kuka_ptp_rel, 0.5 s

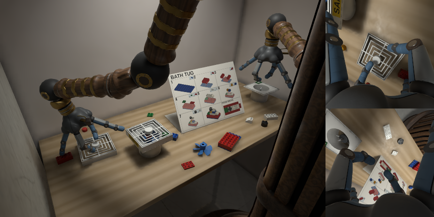R joints 16 -11 15 118 3 -107 -119, 389 -440 969, 0 0 -100, 0 100 0, 42, tips 0 -31 163, 146 0 157, 0 31 163, -146 0 157. L joints 7 23 36 59 -4 -97 -64, 557 434 830, -15 -33 -93, -91 42 0, 65, tips 0 42 175, 140 0 163, 1 -42 175, -146 0 157. Torso joints 638. Base. Camera -222 566 1432, 73 -45 -51, -54 -84 -2

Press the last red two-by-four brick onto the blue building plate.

R: GRIP(41.9)
L: PTP_REL {A1 -0.47, A2 -5.16, A3 0.57, A4 7.25, A5 2.26, A6 -2.89, A7 -1.65}
L: SET_ring({ring_x 1.1, ring_y 0.3, ring_z 0.5})
